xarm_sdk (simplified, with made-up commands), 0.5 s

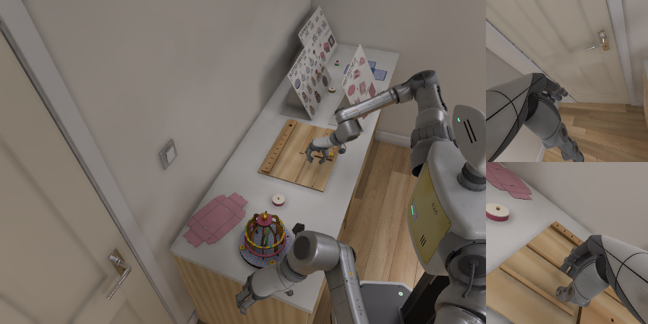R 371 -554 69, 7 2 -100, 95 -30 7, 27, tips 15 29 134, 25 73 135, 7 73 136, -11 43 71. L 569 248 415, 0 0 -100, -96 -29 0, 104, tips 9 10 133, 25 -112 135, 6 -113 135, -11 -113 131. Base. Camera 531 625 1310, 11 -68 -73, -99 -8 -7
right.set_servo_cartesian([371.1, -554.1, 68.5, 176.2, -2.1, 72.9])
right.set_gripper_position(225)
right.move_thumb(15.0, 29.0, 134.1)
right.move_index(25.3, 72.9, 135.1)
right.move_middle(6.6, 72.5, 135.5)
right.move_ring(-10.7, 43.3, 70.9)
left.set_servo_cartesian([568.7, 248.2, 414.5, 179.8, -0.2, -72.9])
left.set_gripper_position(850)
left.move_thumb(8.8, 9.9, 133.1)
left.move_index(24.9, -112.4, 134.9)
left.move_middle(6.5, -112.6, 135.3)
left.move_ring(-11.3, -113.2, 131.3)
base.move(0.0, 0.0, 0.0)

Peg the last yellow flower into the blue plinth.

right.set_servo_cartesian([303.1, -632.4, 62.9, 176.2, -0.2, 69.9])
right.set_gripper_position(224)
right.move_thumb(14.9, 29.6, 134.1)
right.move_index(25.3, 72.9, 135.0)
right.move_middle(6.7, 72.3, 134.9)
right.move_ring(-10.7, 44.0, 70.6)
left.set_servo_cartesian([568.8, 248.3, 414.5, 179.9, -0.1, -72.9])
